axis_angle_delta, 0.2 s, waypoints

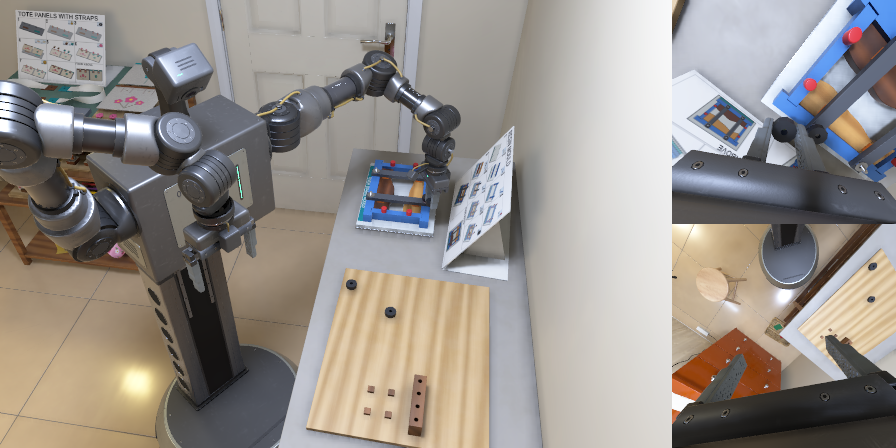R 364 -130 494, 0 0 -100, 0 100 0, 110. L 271 670 112, 0 0 -100, -87 50 0, 31. Base. Camera 1041 -512 1282, -52 52 -67, 71 70 -1

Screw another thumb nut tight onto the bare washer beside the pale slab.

right position: 0.0 0.0 0.0
left position: -3.9 5.6 -0.1; rotation: 0.00 0.00 1.00 12.8; gripper: 1.8
